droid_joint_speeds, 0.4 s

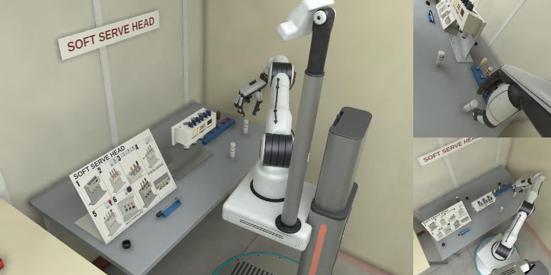R joints 68 57 54 6 99 -143, 416 -570 146, -1 1 -100, 81 58 0, 40, tips 22 36 176, 33 97 178, 9 97 178, -14 57 94, -30 56 85. Torso joints 528. Base. Camera -278 1129 1128, 41 -74 -53, -87 -50 1

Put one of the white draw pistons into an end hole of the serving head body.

[-0.01, 0.02, -0.03, 0.01, -0.01, 0.00, 0.70, 0.000, 0.000, 0.000, 0.000, 0.000, 0.000, 0.000, 0.000, 0.000, 0.000, 0.000, 0.000, 0.000, 0.000, 0.000, 0.000, 0.000, 0.000, 0.000]
